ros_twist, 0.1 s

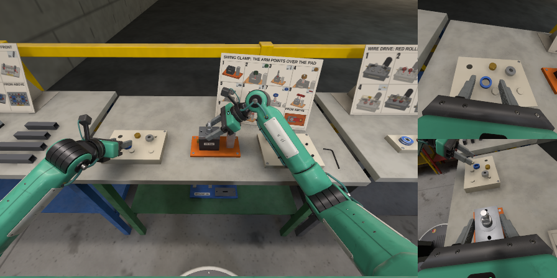R 620 -2 914, 2 76 -66, 100 -1 2, 58. L 578 328 896, 79 -13 -60, -16 -99 0, 54. Base. Head 0 46. Camera 135 2 1374, 69 0 -72, 0 -100 0

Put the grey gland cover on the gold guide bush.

right_twist: {linear: {x: -0.001, y: 0.008, z: -0.009}, angular: {x: 0.01, y: -0.05, z: -0.01}}
right_gripper: {position: 0.072}
left_twist: {linear: {x: 0.000, y: 0.000, z: 0.000}, angular: {x: 0.00, y: 0.00, z: 0.00}}
left_gripper: {position: 0.054}
cmd_vel: {linear: {x: 0.000, y: 0.000}, angular: {z: 0.00}}
head: {pan: 0.00, tilt: 0.00}
